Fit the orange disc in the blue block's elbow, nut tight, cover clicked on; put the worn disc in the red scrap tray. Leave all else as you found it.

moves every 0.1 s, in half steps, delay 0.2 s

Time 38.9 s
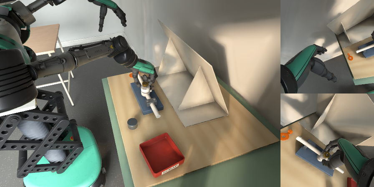C542 R498608387499600500596501529031t515524624i524570625m507570625r490540564l479539559e439537305 L464567442500600500411500454096t515512623i521394624m504394625r487393622l472396602e389541494

R503500503496608499500e539472607
R503500501496608501500e540502598
R503500501496608501500
R501500502496596501500
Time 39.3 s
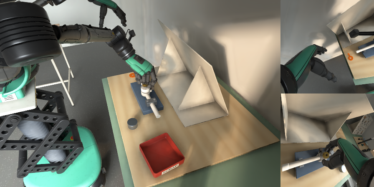C542 R499608388500600501588500452031t515524624i524570625m507570625r490540566l478539560e447528325 L464567442500600500411500454096t515512623i521394624m504394625r487393622l472396602e389541494

R499498504498576501500
R499500503499550503500
R498500501499522503500
hold
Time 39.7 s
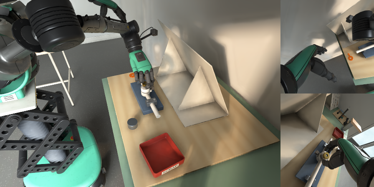C542 R500608388500600500533500406031t515524624i524570625m507570625r490540566l478539560e453531343 L464567442500600500411500454096t515512623i521394624m504394625r487393622l472396602e389541494

hold
hold
Rt500505500i500497501m500495500
R499500498502498499500t500510500i500491501m500489500
R499500498502496499500t500502500i500499500m500499500
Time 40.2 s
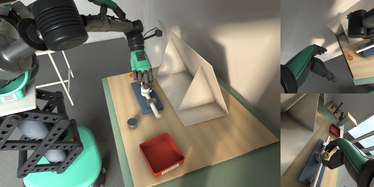C542 R499608388499600500528500404031t515524624i524570625m507570625r490540566l478539560e453531344 L464567442500600500411500454096t515512623i521394624m504394625r487393622l472396602e389541494

R500500500502494499500t500503499i499500499m500499499r500500499l501500499
R499500503500486500500t501508497i499499498m499497497r500500497l501500497
R498500501500472500500t501511496i499496498m499494497e499502479
R497498499500444500500t500505499i500499500m500497499r500500497l501500497
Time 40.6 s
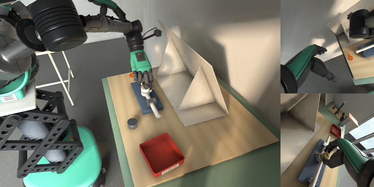C542 R499609388500600501532501405022t515530624i523567625m507567625r490540565l479539559e453531343 L464567442500600500411500454096t515512623i521394624m504394625r487393622l472396602e389541494

R497498497500416500500t500505499i500497500m500495499r500500497l501501497
R494498496502398499500t499506499
R494498496502392499500t499509497i500497499m500494498r500500497l500500498
R495500498502392499500t498510497i499496499l500500498
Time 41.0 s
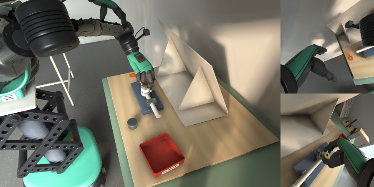C542 R499608388500600500572500431019t517531624i523565625m506566625r490540561l479539555e451530334 L464567442500600500411500454096t515512623i521394624m504394625r487393622l472396602e389541494

R497500497500392500500t497510497m500494498r500501497
R497500497500392500500t497511497i499495499m500493498l500501498
R497500497502396499500
R497500497503404501500t498510497r499501499l500501499
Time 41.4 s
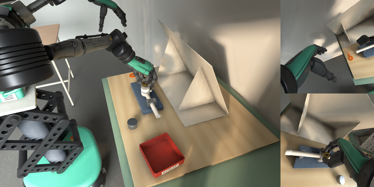C542 R498608388499600500600501504018t517532623i523565625m506566625r490540558l479540553e443534313 L464567442500600500411500454096t515512623i521394624m504394625r487393622l472396602e389541494

R499500496503412501500
R501500496502418499500
R501500496502422499500m500491497r500502499l500501499
R501500496503422501500
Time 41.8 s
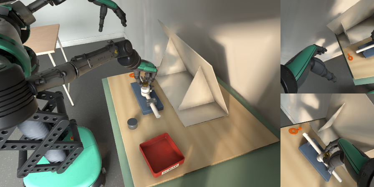C542 R498608387500600499569500572018t515532624i523564625m506566625r490541557l478541551e437545299 L464567442500600500411500454096t515512623i521394624m504394625r487393622l472396602e389541494

R502500495501420502500
R503500497501414502500
R503500497501406502500
R505500496501398502500
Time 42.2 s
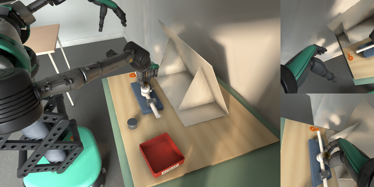C542 R498608387501600499525501597018t516532624i523564625m506566625r490543556l478542551e439547301 L464567442500600500411500454096t515512623i521394624m504394625r487393622l472396602e389541494

R506500498501398502500
R504498499503416501500
R504498499501440502500
R502500499501470502500t497510497m500492497
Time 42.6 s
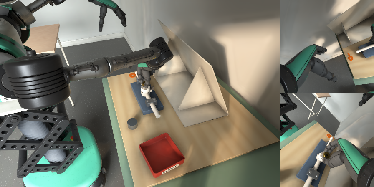C542 R499608387501600500455500589018t516532624i523564625m506566625r490543556l478542551e448546313 L464567442500600500411500454096t515512623i521394624m504394625r487393622l472396602e389541494

R502500499499490503500
hold
hold
R502500499498504501500t498507498i500497499m500494498
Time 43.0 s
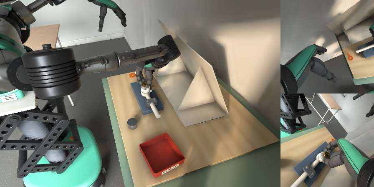C542 R499608387500600501437499578018t515532624i523564625m506566625r490543556l478542551e452547321 L464567442500600500411500454096t515512623i521394624m504394625r487393622l472396602e389541494

R502500499497508499500t500502500i500499500m500498500
R500500500497522499500t500499500i500501500m500501500
R500500500498542501500t500499500i500501500m500501500
R500500500498570501500t500498500i500502500m500502500
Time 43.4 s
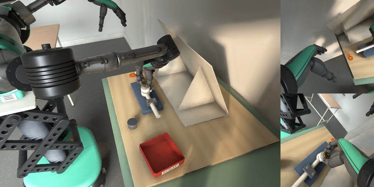C542 R499608387501600500441501580020t516532624i524565625m506567626r490543556l478542551e452546320 L464567442500600500411500454096t515512623i521394624m504394625r487393622l472396602e389541494

R498500501500592500500t500498500i499502500m500502500
R494498500502600499500t500497500i499502500m500502500
R494498502502598499500i499502500m500501500
R495498504499590498500
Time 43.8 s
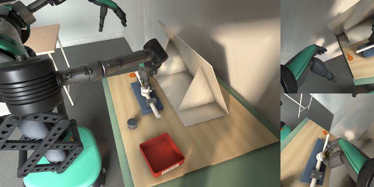C542 R499609387500600499491501600025t515529624i524568625m506570626r490543556l478542551e446546309 L464567442500600500411500454096t515512623i521394624m504394625r487393622l472396602e389541494

R498498505499582498500t500497500i501500500r500498504l500499504
R498498505500578500500r500499504l500499503
R499500503500576500500t500497500r500498507l501498505
R498500501499576498500l501499502
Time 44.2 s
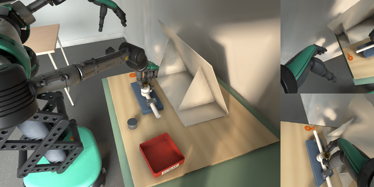C542 R498608387500600499559501581029t515526624i524569625m506570626r490541559l478541553e437543300 L464567442500600500411500454096t515512623i521394624m504394625r487393622l472396602e389541494

R500498500499580498500i500501500r500500503l500500502e510478522
R500498500497590499500r500500502l500500502e524482538
R503500501498600501500r500500502
R503498503497606499500r500500502l500500502
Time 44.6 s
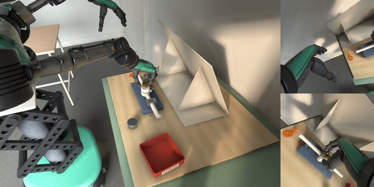C542 R498608387500600500591500542031t515524624i524570625m506571626r490541564l478540556e437538303 L464567442500600500411500454096t515512623i521394624m504394625r487393622l472396602e389541494

R503500503497608499500
R501500502497608499500r500500501l501500501e538472605
R501498502497608499500e542506593
R503500501498608501500l501500501e543530582
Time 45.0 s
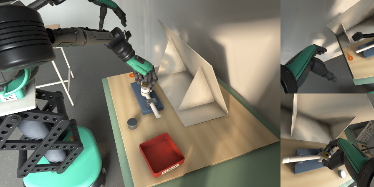C542 R499608388500600500590500457031t515524624i524570625m506570626r490541566l478540558e446528324 L464567442500600500411500454096t515512623i521394624m504394625r487393622l472396602e389541494

R503502501499602503500l500499501
R501502502499582503500
R499498503498558501500
R498500501498530501500
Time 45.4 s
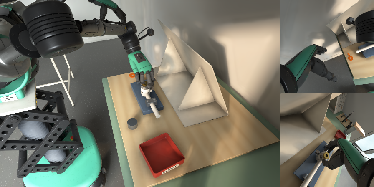C542 R500608388501600500546500411031t515524624i524570625m506570626r490540566l479539559e452532337 L464567442500600500411500454096t515512623i521394624m504394625r487393622l472396602e389541494

R498500501
hold
hold
R500500500501500502500t500502500i500497500m500495499
R500498500501498502500t500507500i500492500m500494499
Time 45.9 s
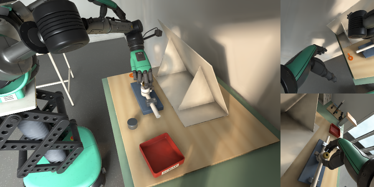C542 R499608388500600499528499404031t515524624i524570625m506570626r490540566l479539560e454533343 L464567442500600500411500454096t515512623i521394624m504394625r487393622l472396602e389541494

Rt500509500i500490500m500494499
R498498501500494500500t500503501i500495500m501500500
R498500501500486500500t500498500i499499500m500499500
R498500501502472499500t500504499i499497499m500496499r500500499l500500499e497500474
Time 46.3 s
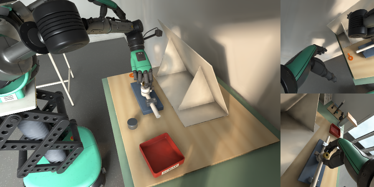C542 R500608388500600500529500404021t515530624i524564626m506566625r490540566l479539560e454533343 L464567442500600500411500454096t515512623i521394624m504394625r487393622l472396602e389541494

R498498501502442499500t501509497i499494498m499494498r500500497l501500497
R496498499500414500500t501507498i499495498m500496498
R495498498500398500500t501507498i499495498m500495498r500500497l501501497
R495498498503394501500t500509497i499494498r500500497l501501497
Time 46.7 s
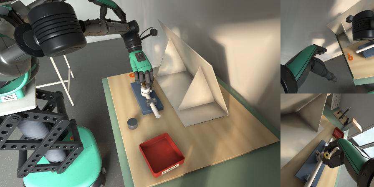C542 R499608388500600500550500414019t515530624i524563626m506566625r490540565l479539558e453532337 L464567442500600500411500454096t515512623i521394624m504394625r487393622l472396602e389540494

R496498499503392501500t499510497m500495498r500500497
R495498498502390499500t499511497i499492498m500494498r500500497l500500498e459548394
R495498498502392499500r500500497l500500498
R495498498502396499500l500500498
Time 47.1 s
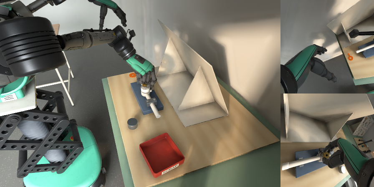C542 R499608388499600500599501483018t516531624i524564625m506565625r490540561l479540554e444537312 L464567442500600500411500454096t515512623i521394624m504394625r487393622l472396602e389541494

R497498497503404501500r500501498l500501498
R497500497503410501500
R499500496503416501500
R499498498503418501500r499501499l500501499
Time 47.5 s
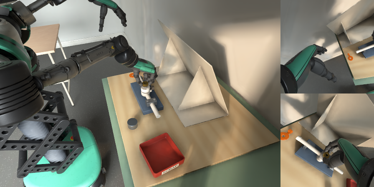C542 R498608388499600499588501547018t515532624i524563625m506566625r490540558l479540552e438545301 L464567442500600500411500454096t515512623i521394624m504394625r487393622l472396602e389541494

R499500496503418501500
R501500496503416501500
R501500496501414502500r500501499
R503498497501408502500
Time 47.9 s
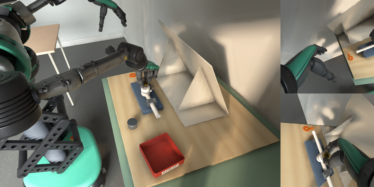C542 R499608387500600499545501590018t515531624i524563625m506566625r490542557l478541551e438548300 L464567442500600500411500454096t515512623i521394624m504394625r487393622l472396602e389541494

R503498497503400501500
R503498497503400501500
R503498497501418502500
R504498499501444502500
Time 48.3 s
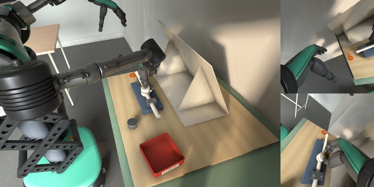C542 R499608387500600500478500598018t515531624i524563625m506566625r490542556l478542551e446547310 L464567442500600500411500454096t515512623i521394624m504394625r487393622l472396602e389541494

R501498497501472502500
R501498497
hold
hold
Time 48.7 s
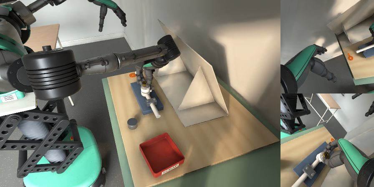C542 R499608387500600501439499579018t515531624i524563625m506566625r490542556l478542551e452547320 L464567442500600500411500454096t515512623i521394624m504394625r487393622l472396602e389541494

R501498497497502499500t501507498i499495498m500495498
R501498497497506499500t500502500i500499500m500499500
R499498498497522499500t500499500i500501500m500501500
R499500498498542501500t500499500i500501500m500501500
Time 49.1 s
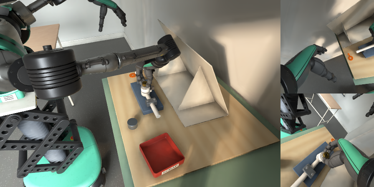C542 R499608387500600500439500579019t515531624i524564625m506566625r490542556l478542551e452547321 L464567442500600500411500454096t515512623i521394624m504394625r487393622l472396602e389541494

R497500499498568501500t500498500i500502500m500502500e467506439
R497500499499590498500t500497500i500502500m500502500
R496498501499598498500t500496500i500504500m500503500
R494498502502596499500
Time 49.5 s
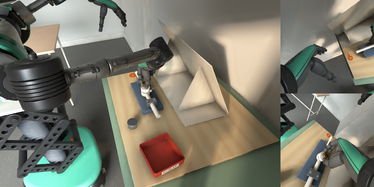C542 R499608387500600498482502598024t515529624i525567626m506569626r490542556l478542551e446548309 L464567442500600500411500454096t515512623i521394624m504394625r487393622l472396602e389540494

R495498504502590499500i499503500m500501500r500500501l500500501
R498498505501586497500t500498500m500499499r500500503l500499504
R499498504499584498500i499500500m500499500r500499503l501497504
R499498503500582500500m500499500r500498506l500499504
